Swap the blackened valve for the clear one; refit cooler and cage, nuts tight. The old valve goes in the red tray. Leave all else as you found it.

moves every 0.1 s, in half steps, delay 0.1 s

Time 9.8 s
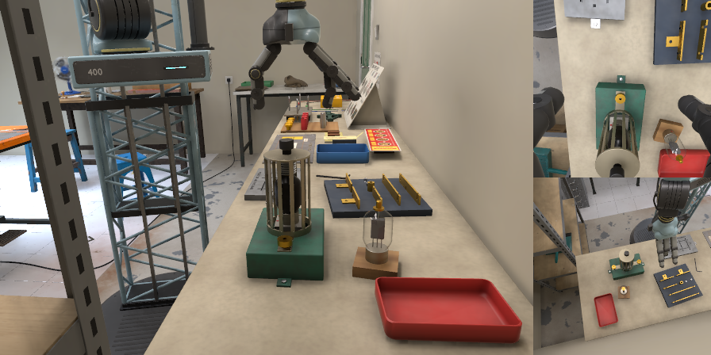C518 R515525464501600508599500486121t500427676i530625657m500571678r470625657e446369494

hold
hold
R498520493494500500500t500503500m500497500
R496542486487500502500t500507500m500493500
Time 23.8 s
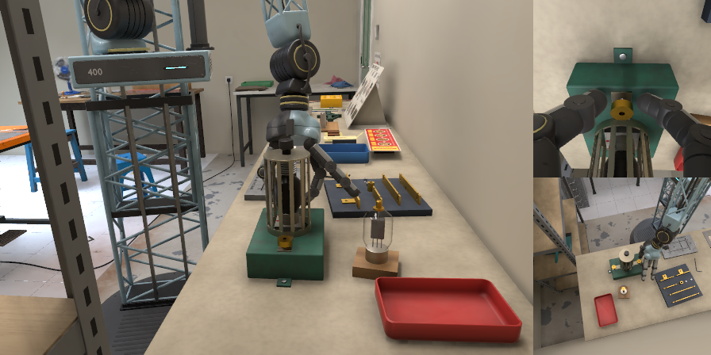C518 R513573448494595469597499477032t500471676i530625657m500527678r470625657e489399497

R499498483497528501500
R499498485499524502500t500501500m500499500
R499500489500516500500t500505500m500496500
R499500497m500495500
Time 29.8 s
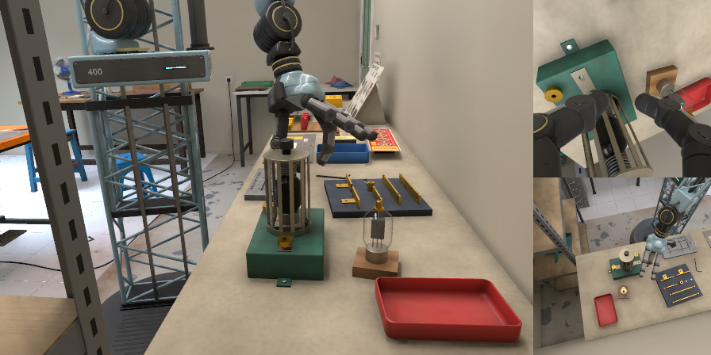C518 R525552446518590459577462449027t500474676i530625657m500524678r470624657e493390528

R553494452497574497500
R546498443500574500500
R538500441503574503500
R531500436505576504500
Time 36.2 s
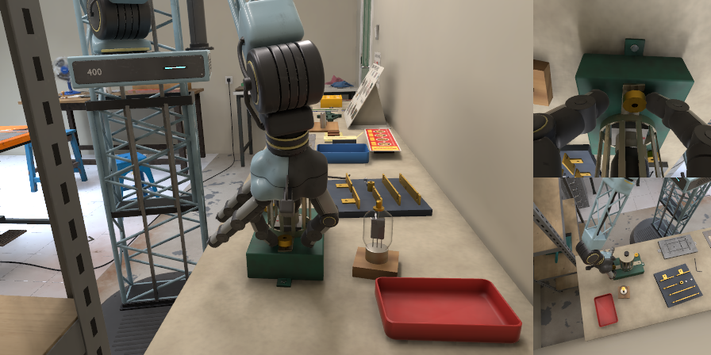C518 R509574399503595530401499514035t500474676i530625657m500533679r470624657e474428455

R441498502m500487497
R455496523m500493499
R495498536m500501500
R508502549
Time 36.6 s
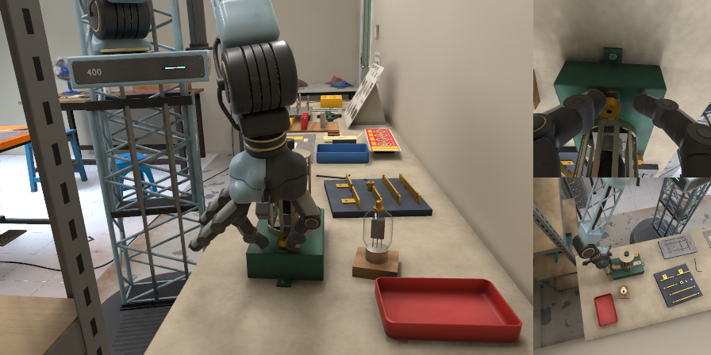C518 R503574401504595529401500514029t500469677i530625657m500521677r470624657e471423455

R502502551t500505499
R525498527t500506499
R557500499
R547502477
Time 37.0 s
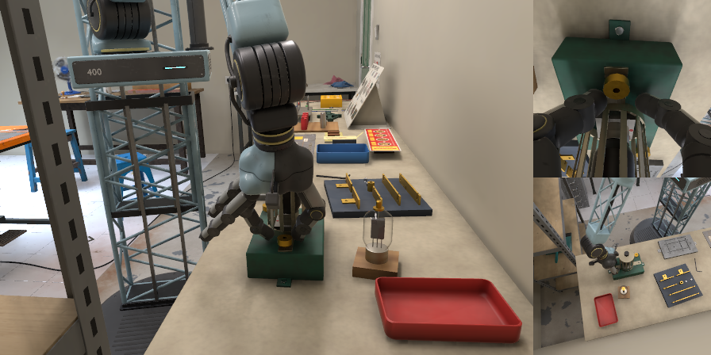C518 R509574407504595530401500514027t500474676i530625657m500524678r470624657e474423458

R507502464t500500499
R491500451t500499500
R499500445m500490498
R491500470m500488497
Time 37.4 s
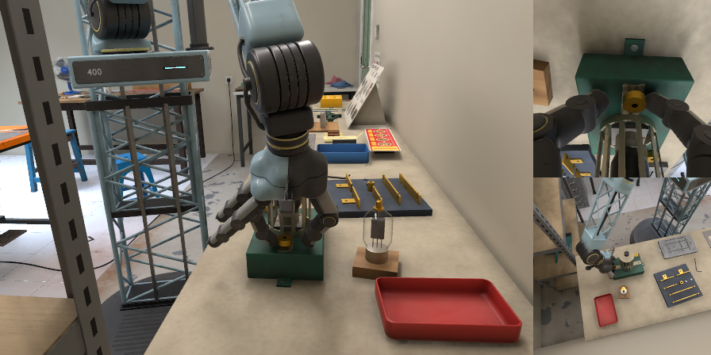C518 R509574399503595530401499514036t500474676i530625657m500533680r470624657e474428455

R468500494m500487497
R468498502m500490498
Rm500498500
Rm500503501
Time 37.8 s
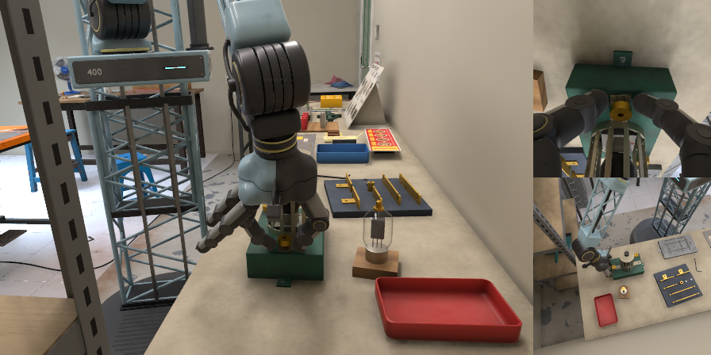C518 R505574399504595530401500514023t500474676i530625657m500520677r470624657e472427454

hold
R496498501
R482500503
R475500507
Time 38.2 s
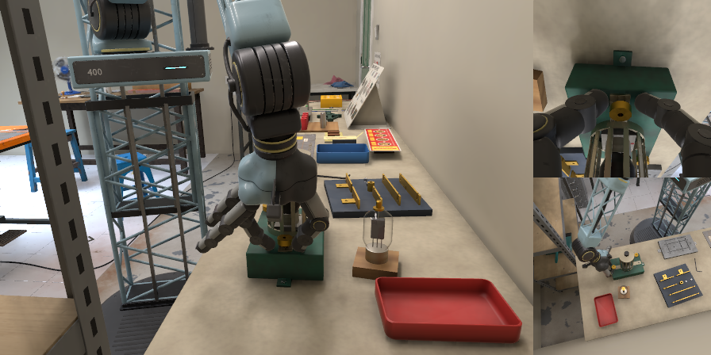C518 R504574399504595530401499514027t500474676i530625657m500524678r470624657e471426454

R487498521m500501500
R507498536
R508500549
R502500551t500505499
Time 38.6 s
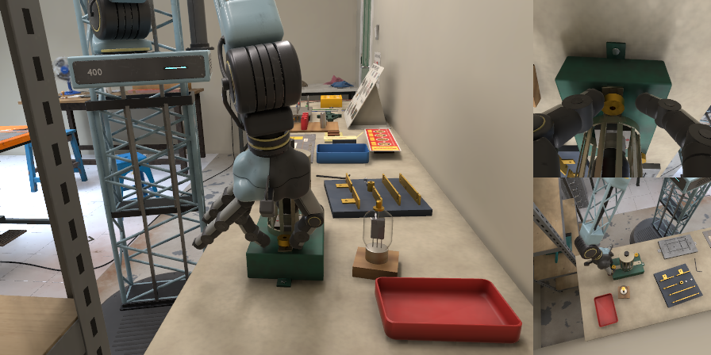C518 R504574404504595529401500514032t500469677i530625657m500524678r470624657e472422456

R527498528
R557500499t500506498
R545502477t500502499
R507502464
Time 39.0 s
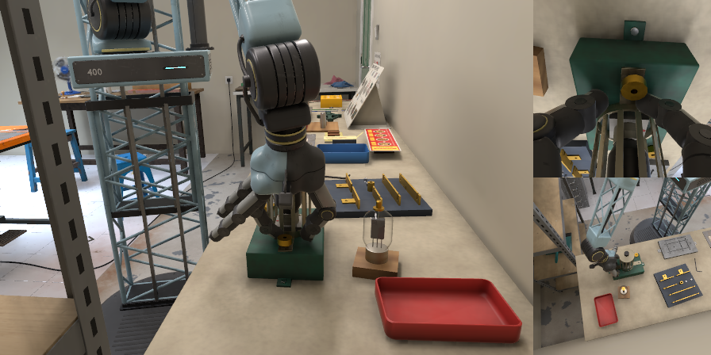C518 R511574407503595530401499514031t500474675i530625657m500529679r470624657e475424458

R491500451499500497500t500499500m500495499
R494502446m500490498
R474500471m500486497
R443498501m500486497
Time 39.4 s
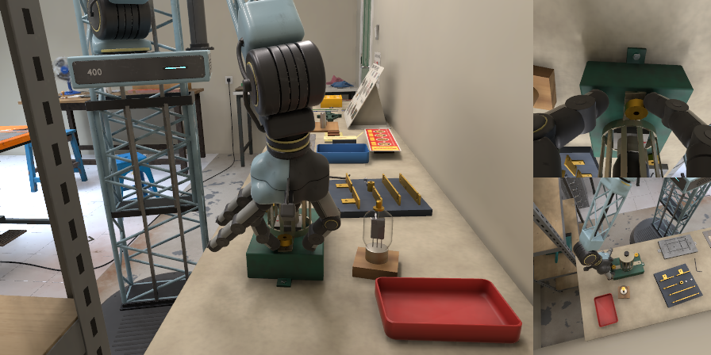C518 R508574398504595530401499514030t500474675i530625657m500527679r470624657e473428455

R455496523m500493498
R493498536m500501500
R508502549t500502500m500503501
R502500551m500504501
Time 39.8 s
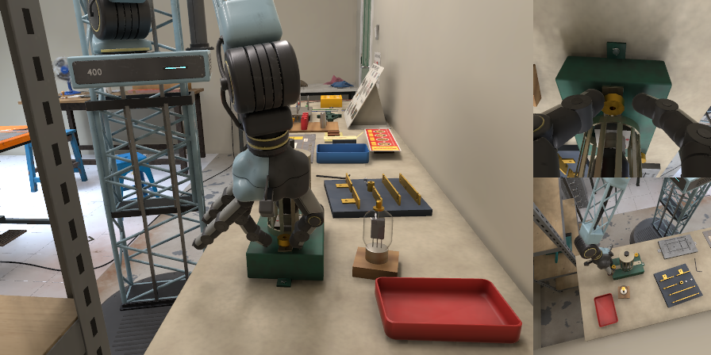C518 R504574404504595529401500514029t500469676i530625657m500522677r470624657e471422456

R527498528t500505500
R557500499t500506499
R545502477t500502499
R507500464
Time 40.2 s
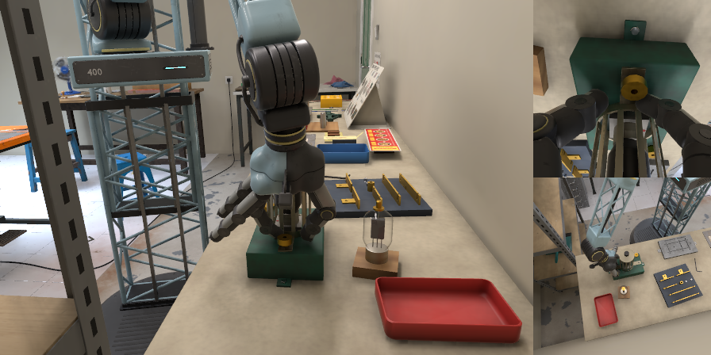C518 R511574407504595530401499514031t500474676i530625657m500529679r470624657e475424458

R491500449t500499500m500495499
R496502446m500490498
R474502471m500487497
R442498503m500486497
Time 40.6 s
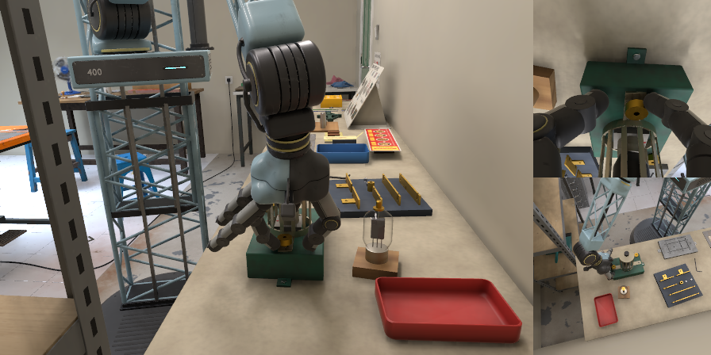C518 R508574398504595530401499514030t500474676i530625657m500527679r470624657e473428454

R455496523m500493498
R495498536m500500501
R508502549m500503501
R502500551t500505499
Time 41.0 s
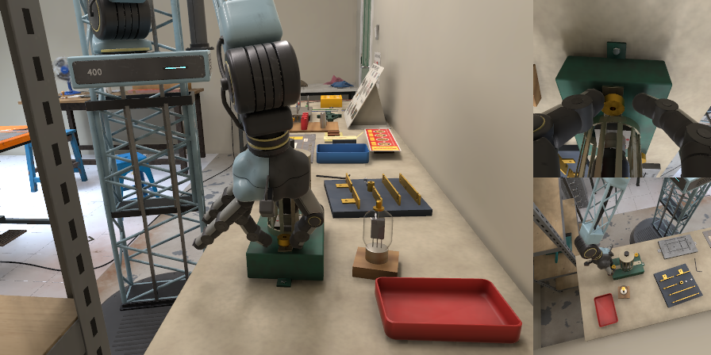C518 R504574405504595530401500514029t500469677i530625657m500522678r470624657e471422456

R525498527m500502500
R557500499t500505499
R545502477t500502500
R508500463t500500499
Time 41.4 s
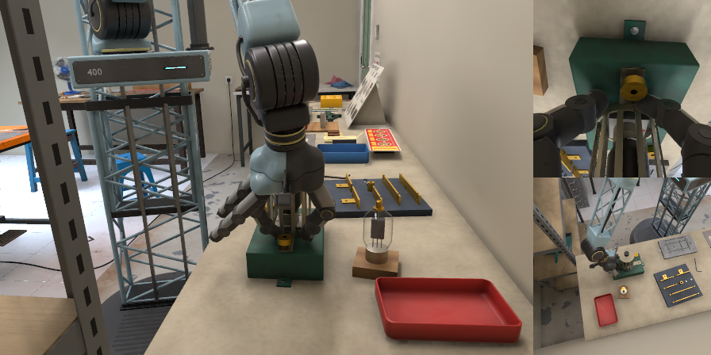C518 R511574407504595530401499514030t500474676i530625657m500528679r470624657e475424458

R491498449t500499500
R494500446m500491498
R474502471m500487497
R443500501m500487497
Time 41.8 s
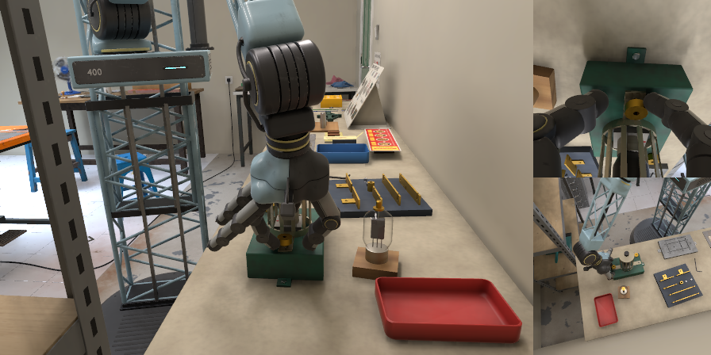C518 R508574398504595530401499514030t500473676i530625657m500527679r470624657e473427454

R455496523
R495496536m500500501
R508500549m500503501
R502500551t500505499
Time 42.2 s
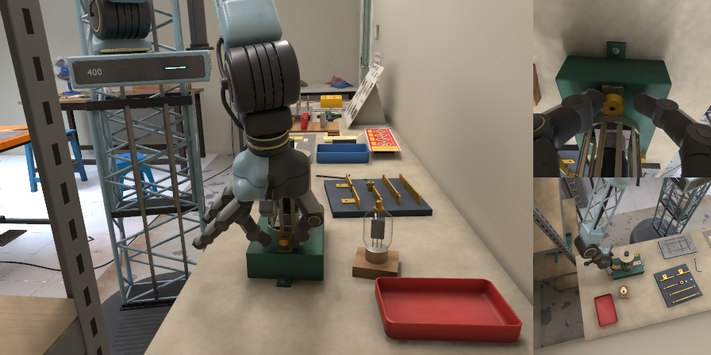C518 R504574405504595529401500514030t500469677i530625657m500522678r470624657e471422456

R527498528t500506499
R559500500t500506499
R545502477t500502500
R506502462
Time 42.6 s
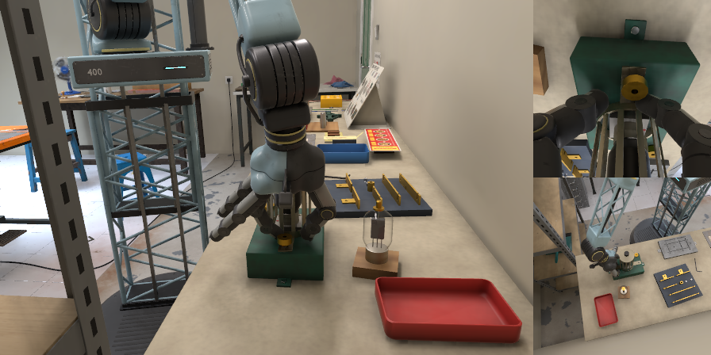C518 R511574407504595530401499514030t500474676i530625657m500528679r470624657e475424458

R491498449t500499500
R497500444m500491498
R491502470m500487497
R470500495m500487497
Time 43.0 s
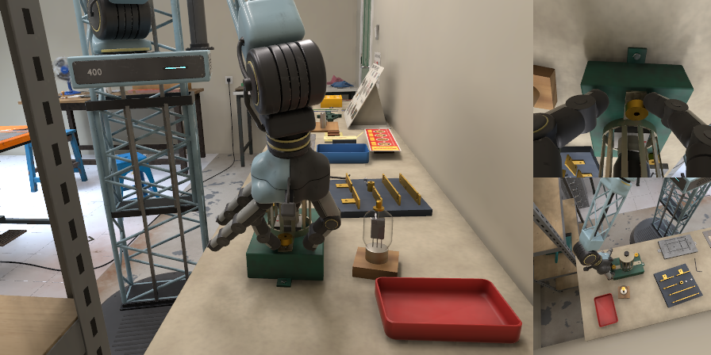C518 R509574398504595530401499514031t500474676i530625657m500528679r470624657e473428455

R469498505m500490497
R485498501m500498500
Rm500503501
hold
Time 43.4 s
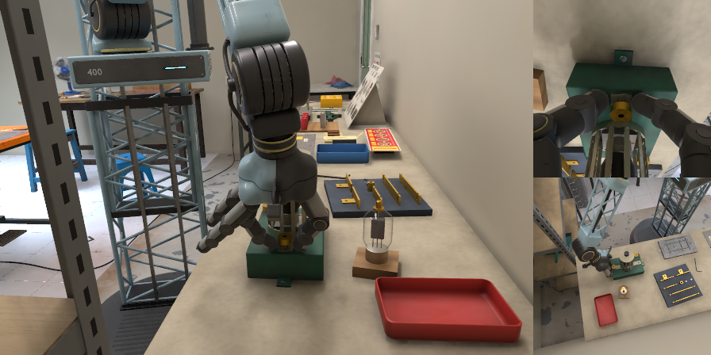C518 R505574399504595530401500514024t500474676i530625657m500521677r470624657e471426454

hold
Rm500502500
R501500503500504500500t500497500m500504500
R499498508500512500500
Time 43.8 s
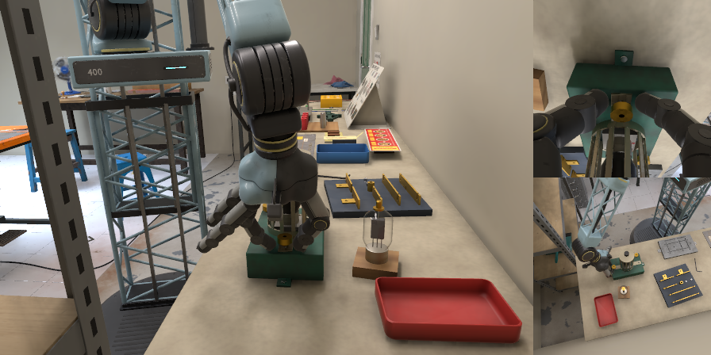C518 R505574399504595530401500515028t500473676i530625657m500525678r470624657e471426454

R500498515500522500500
R498496518503530499500
R498498518503530499500
R498498514503524499500
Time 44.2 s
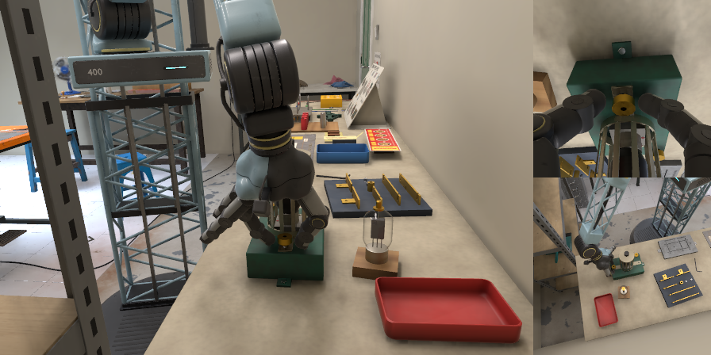C518 R505573402511595529406500533033t500471676i530625657m500527678r470624657e470423455

R499498510500516500500t500504500m500497500
Rt500505500m500495500
R499500502t500505500
Rt500505500m500495500
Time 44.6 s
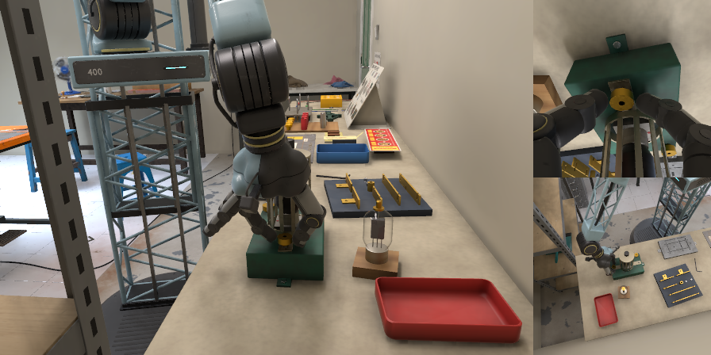C518 R505573403513595528408500540025t500475676i530625657m500523678r470624657e470421456

Rt500505500m500495500
Rt500505500m500495500
Rt500504499m500495498
Rt500510496i500496503m500484494r500495505
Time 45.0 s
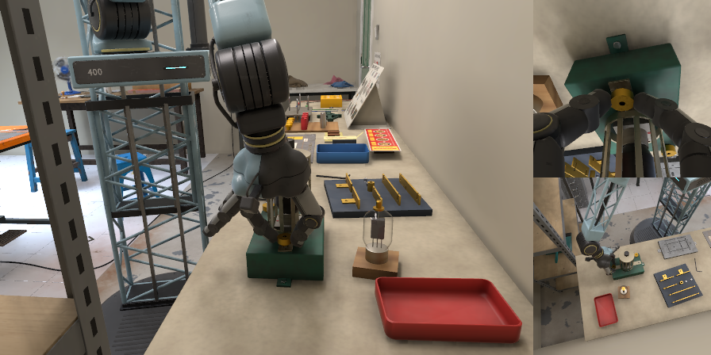C518 R505573403513595528408500540021t500477676i530625657m500521678r470624657e470421456

Rt500517492i500493506m500474488r500493506
Rt500518492i500492506m500472487r500493506
R500498500500494500500t500519492i500492506m500471487r500492506
R500498500500482500500i500492506r500492506
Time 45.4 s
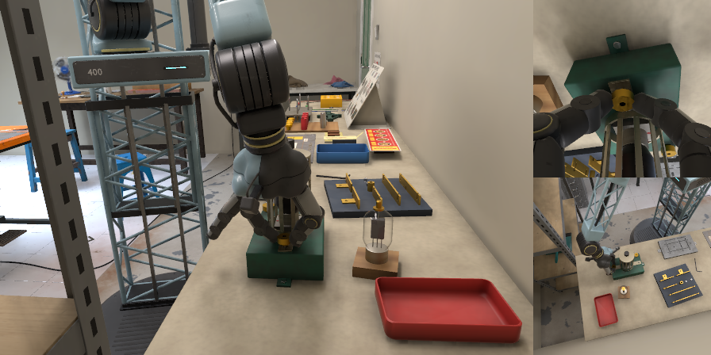C518 R505573403512595529408500538018t500479675i530616664m500520678r470617664e470421456

R502498501500466500500i500492505r500492506
R503500499500454500500i500492505r500492505
R503498499500448500500i500492505r500492505
R502498501500446500500i500492505
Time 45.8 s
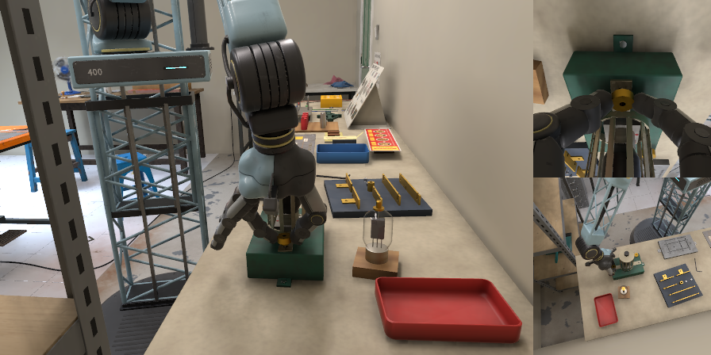C518 R506573403503595531400500509017t500479675i530607670m500520678r470607671e472424456

R502498501500446500500t500518493i500492505r500494503
R502498501500446500500i500493504
R502496501502448501500r500495502
R504494501500452500500r500495502
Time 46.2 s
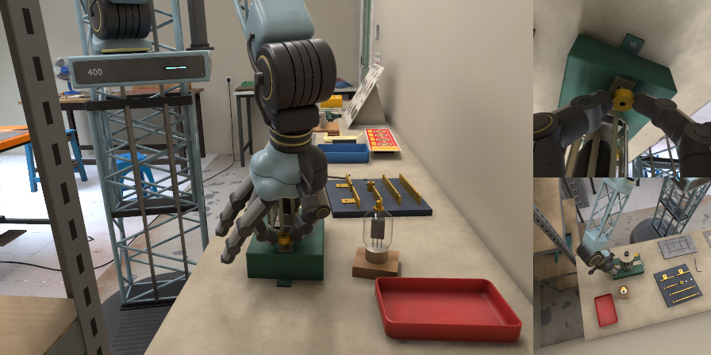C518 R506573403491595530405500470017t500479675i530598675m500520678r470600674e474426457

R502496501499464502500r500495502
hold
R500498500500496500500
hold
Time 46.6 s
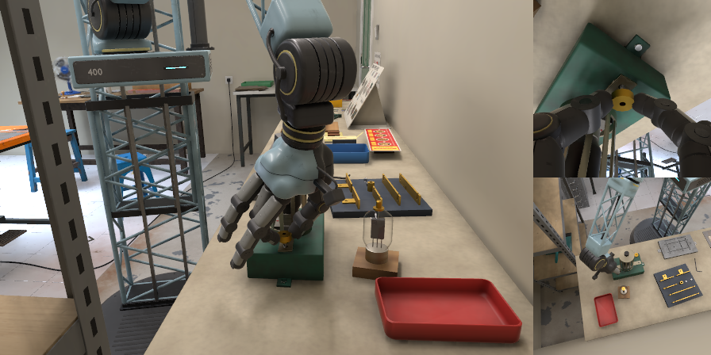C518 R506572403485595528411500455017t500479675i530598675m500520678r470596676e476427458

hold
R515494499
R530490497
R547494496
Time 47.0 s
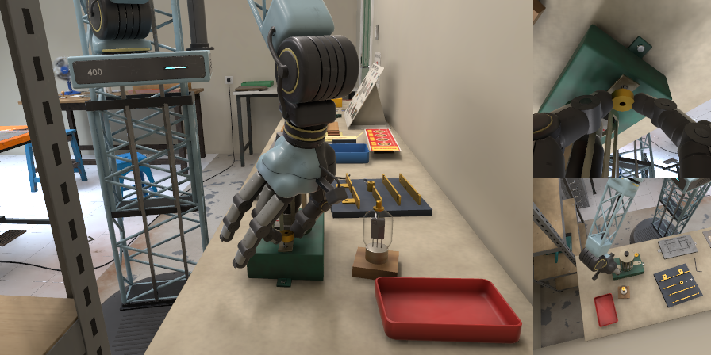C518 R509571403486595528411500455017t500479675i530598675m500520678r470596676e477427458

R554504496502500501500
R544518495
R522526497t500514495i500499500m500478491
R504520499500500500500t500505499m500492498
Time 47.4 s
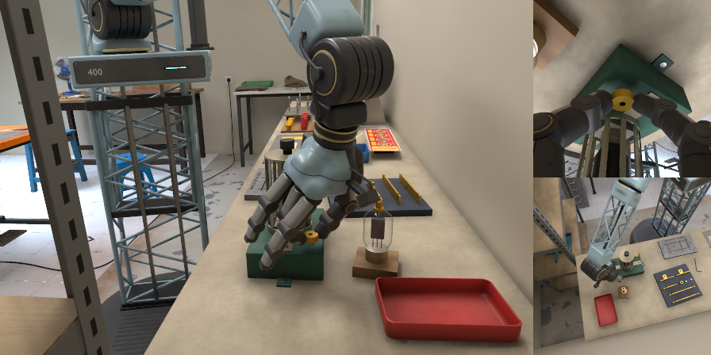C518 R518574402485595529411500455018t500479675i530597676m500520678r470596676e481435458

R500506500t500499500i500501500m500500501
Ri500501500m500501500
Rt500500499
Rt500500499m500501499
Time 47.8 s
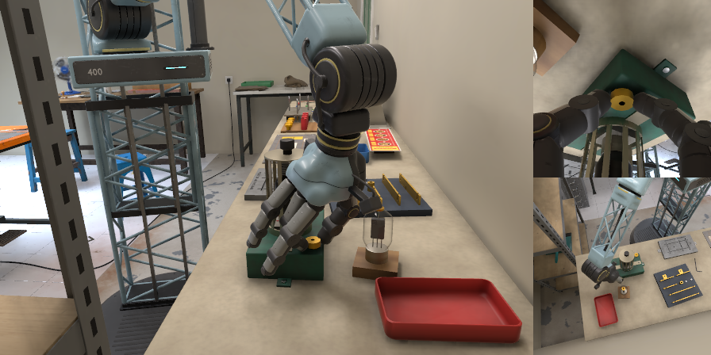C518 R518575402485595529411500455021t500476676i530598675m500521678r470596676e481435458

Rt500498500m500503500
Rt500494500i500509495m500507500r500510495
Rt500492500i500515491m500508500r500519489
Rt500495500i500519487m500508500r500520488
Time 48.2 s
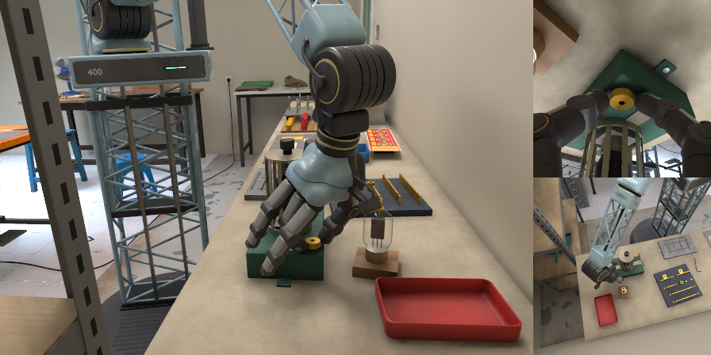C518 R518575402485595529411500455031t500472676i530605672m500526678r470604672e481435458

R500494500t500498500i500517488r500517488
R502474494t500497500i500512490m500507500r500511492
R505448491498498499500t500495500i500507494r500508494
R501416498493498496500t500495500i500503497m500502500r500505496e499428535
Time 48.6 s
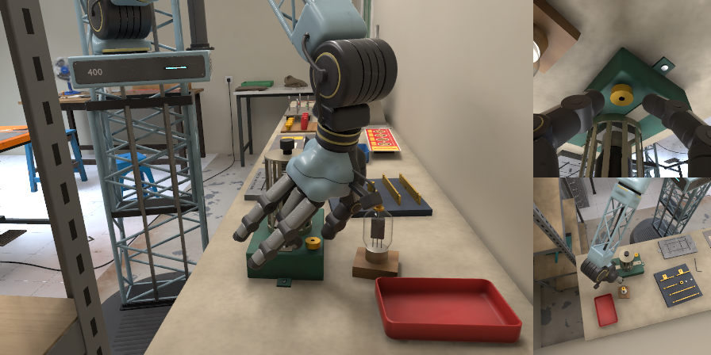C518 R518570401485595528411500455042t500468676i530620661m500534678r470622659e480432459

R496396511485498493500i500503497e493392554
R491392522482500492500i500503497e482378562
R488402525482500490500i500503497r500503497e474384563
R486412523480498489500i500503497e469390566
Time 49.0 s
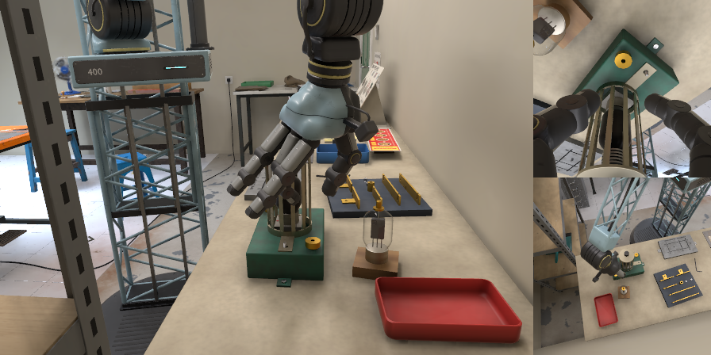C518 R517549404491598517411500454046t500465676i530618663m500534678r470622660e477409471

R486426531475498488500i500506494
R481442538469498484500
R480454542466498483500i500507494
R480460542464498482500
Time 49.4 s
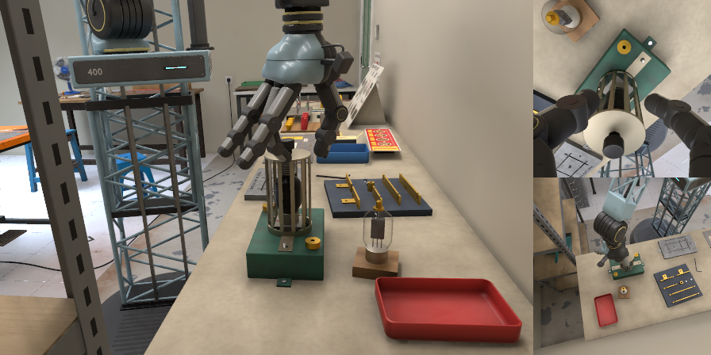C518 R514536411503600495412500453046t500465676i530619662m500534678r470622659e469387486

R479470546464498480500i500503497
R477480547462498480500i500503497
R475486545461498479500i500503497
R477488545461498479500
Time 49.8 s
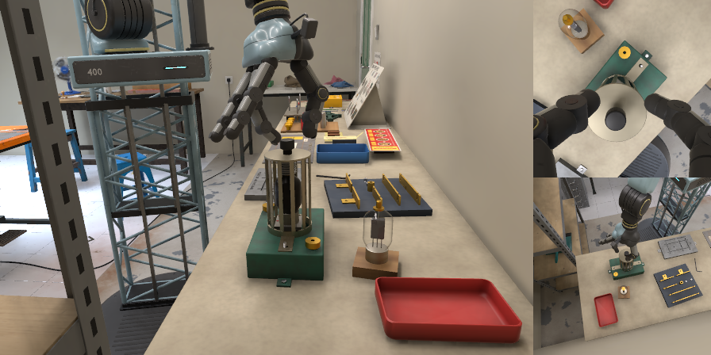C518 R510531420517593469413500451046t500465676i530621661m500534678r470622659e461373500

R479492546462498480500
R478494541462498480500i500505496
R479494539462498480500
R482500536466498481500i500502498e517506507
